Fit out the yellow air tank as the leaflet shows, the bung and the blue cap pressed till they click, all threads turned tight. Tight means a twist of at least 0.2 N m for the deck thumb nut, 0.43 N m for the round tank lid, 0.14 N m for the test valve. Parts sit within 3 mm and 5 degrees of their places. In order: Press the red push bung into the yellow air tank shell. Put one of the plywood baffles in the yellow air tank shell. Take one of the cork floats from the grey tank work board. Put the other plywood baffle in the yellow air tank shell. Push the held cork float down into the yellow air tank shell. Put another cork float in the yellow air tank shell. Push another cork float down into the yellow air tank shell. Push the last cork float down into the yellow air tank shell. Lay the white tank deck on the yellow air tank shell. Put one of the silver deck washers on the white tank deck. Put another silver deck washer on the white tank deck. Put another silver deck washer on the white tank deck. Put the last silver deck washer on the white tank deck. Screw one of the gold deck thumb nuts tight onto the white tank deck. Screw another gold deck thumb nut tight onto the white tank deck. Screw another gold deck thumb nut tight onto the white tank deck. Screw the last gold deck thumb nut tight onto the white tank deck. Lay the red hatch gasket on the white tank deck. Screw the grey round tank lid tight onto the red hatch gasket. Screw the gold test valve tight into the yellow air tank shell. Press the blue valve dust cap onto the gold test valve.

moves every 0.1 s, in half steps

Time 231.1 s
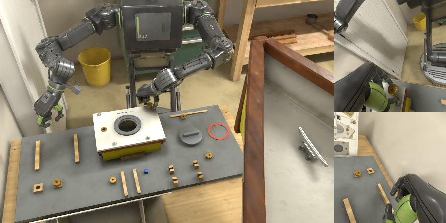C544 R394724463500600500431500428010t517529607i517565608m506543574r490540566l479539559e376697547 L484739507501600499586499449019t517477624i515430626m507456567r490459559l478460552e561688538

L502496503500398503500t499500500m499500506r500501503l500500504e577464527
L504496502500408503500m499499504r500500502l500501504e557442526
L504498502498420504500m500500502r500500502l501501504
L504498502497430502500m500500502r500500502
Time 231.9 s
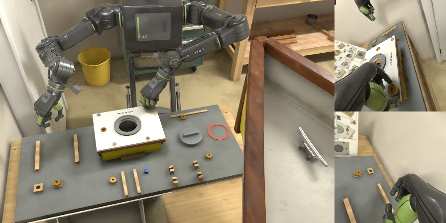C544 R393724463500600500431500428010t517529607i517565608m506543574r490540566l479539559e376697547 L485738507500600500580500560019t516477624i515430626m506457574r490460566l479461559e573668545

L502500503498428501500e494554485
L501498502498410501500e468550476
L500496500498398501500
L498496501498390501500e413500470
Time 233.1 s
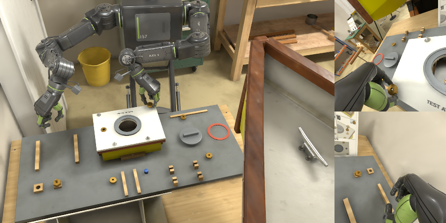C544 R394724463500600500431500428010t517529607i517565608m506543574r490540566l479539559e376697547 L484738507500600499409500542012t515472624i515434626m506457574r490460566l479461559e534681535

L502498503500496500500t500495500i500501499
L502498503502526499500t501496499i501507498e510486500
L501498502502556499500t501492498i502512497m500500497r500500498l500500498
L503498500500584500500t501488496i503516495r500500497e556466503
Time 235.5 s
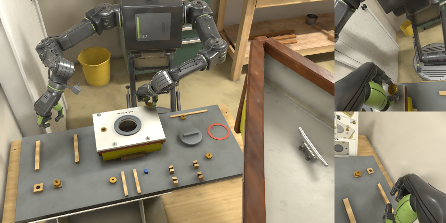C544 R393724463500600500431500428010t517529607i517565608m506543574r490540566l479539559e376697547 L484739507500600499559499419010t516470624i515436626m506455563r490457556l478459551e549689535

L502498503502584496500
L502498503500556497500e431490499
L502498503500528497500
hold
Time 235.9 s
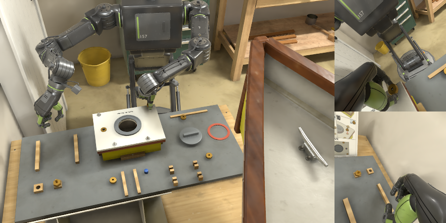C544 R393724463500600500431500428010t517529607i517565608m506543574r490540566l479539559e376697547 L484739507500600499518499402010t516470624i515436626m506455563r490457556l478459551e536687535

hold
L502498503
L502498503500490500500t499494498i501508498
L502498503500470500500t500499500i500501500
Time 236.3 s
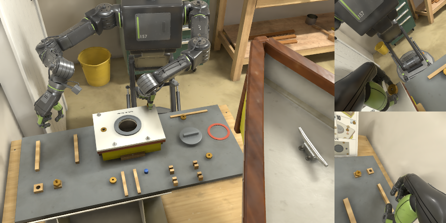C544 R394724463500600500431500428010t517529607i517565608m506543574r490540566l479539559e376697547 L484739507500600500521500402010t515471624i515436626m506455563r490457556l478459551e536688535

L504498502498444501500t500502500i500498500
L503498500500418503500t501504500i500496500e586506504
L503498500500400503500t501506500i500494500m500500502r500501502l500500501
L504498502500392503500t500504500i500495499r500501504e611496520
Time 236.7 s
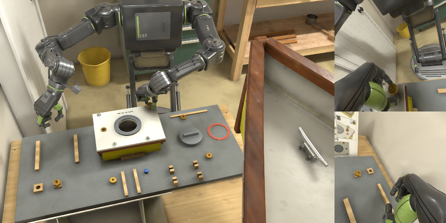C544 R394724463500600500431500428010t517529607i517565608m506543574r490540566l479539559e376696547 L484739506501600499570499429017t516475624i515431626m506455564r490458556l478458551e553689536

L503500505500392503500i500498500m500502507r500502507l501502505
L502496503500394503500m500502508l501501503e589472530
L501496502498402504500i500501500m500500507r500500504l501501505e565448528
L502498503499418506500r500500502l500501504
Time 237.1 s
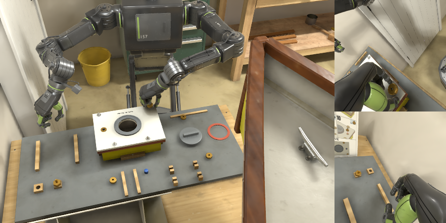C544 R394724463500600500431500428010t517529607i517565608m506543574r490540566l479539559e376697547 L485739507501600499600499497019t515477624i515429626m506457572r490460563l478460556e572682542

L502498503500428503500r500500502l501501503
L502498503500432503500m500500501r500500502l500500502
L502496503500436503500e492436510
L502498503500436503500e491462504
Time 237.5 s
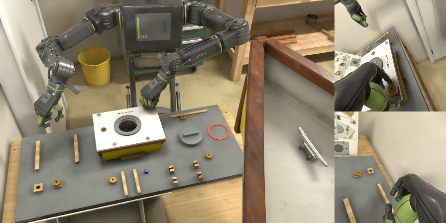C544 R393724463500600500431500428010t517529607i517565608m506543574r490540566l479539559e376697547 L485739507500600500588500547019t515477624i515430625m506457574r490459565l478461559e574669545

L501498504500436500500e494508495
L501500504500434500500e495548486
L501498502498416501500e475552478
L501498502500398503500
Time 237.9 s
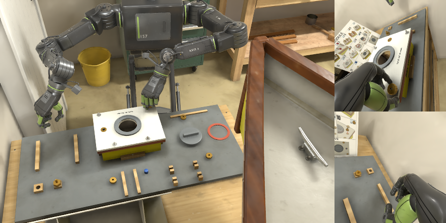C544 R394724463500600500431500428010t517529607i517565608m506543574r490540566l479539559e376697547 L485739507501600500552500585019t515477624i515430625m506457574r490459566l478461560e572675543

L500496503500390503500
L500496503498388501500e405498471
L500498503499388498500e394492477
L501498502500386500500e391496483
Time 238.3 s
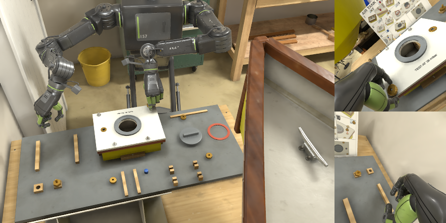C544 R393724463500600500431500428010t517529607i517565608m506543574r490540566l479539559e376697547 L484739507499600500473500596019t515477624i515430625m506457574r490459566l478461560e553676537

L502498503500388500500
L502498503500396500500t500495500i500505500
L502498506500418500500
L502498506500440500500t500495500i500505500
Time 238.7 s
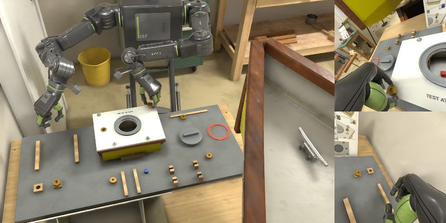C544 R393724463500600500431500428010t517529607i517565608m506543574r490540566l479539559e376697547 L484739507500600499415500552014t515473624i515433625m506457574r490459566l478461560e537680535

L502498503500466500500t500496500i500505500e470502502
Lt500496500i500501500
L502498503502518499500t500497499i500505499
L502498503502546499500t501492498i501510497m500500498r500500498l501500498
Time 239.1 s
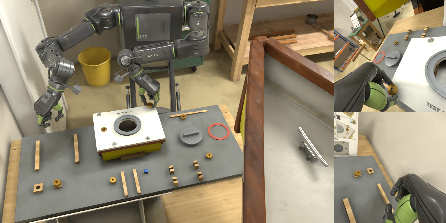C544 R393724463500600500431500428010t517529607i517565608m506543574r490540566l479539559e376698547 L484739507500600500410500544011t515471625i515434626m506457574r490459566l478461560e534680535

L503498500500576500500t501489496i502515495m500500497r500500497e547470501
L503498500500600500500t500491497i502511496m500500497r500500497l501500497e569460505
L503498500500608497500t500490497i502512497m500500497r500500497
L501498502500608497500t500488497m500500497r500500497l501500498e590484513
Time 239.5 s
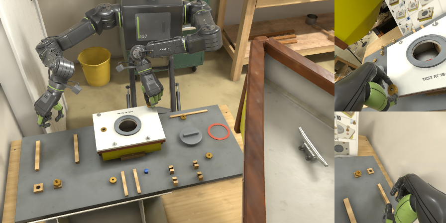C544 R394724463500600500431500428010t517529607i517565608m506543574r490540566l479539559e376697547 L485739507500600500457500590010t516471624i515436625m507456570r490459562l479461557e548673536

L501498502502608499500t500487497i502512497m500500497r500500497l501500498
L503498500502608499500m500500497l500500498e595500524
L504498502500604500500i502513496m500500497r500499497l500500498
L501498502500598500500m500500497l500500498
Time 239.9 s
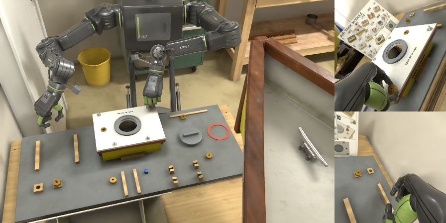C544 R394724463500600500431500428010t517529607i517565608m506543574r490540566l479539559e376697547 L485739507501600500535500594009t516470624i515436625m507456566r490459559l479460554e568673541

L501498502503590500500e550508519
L503498500503578500500m500499498r500499498l500499498
L503498500501572502500
L503498500500570500500
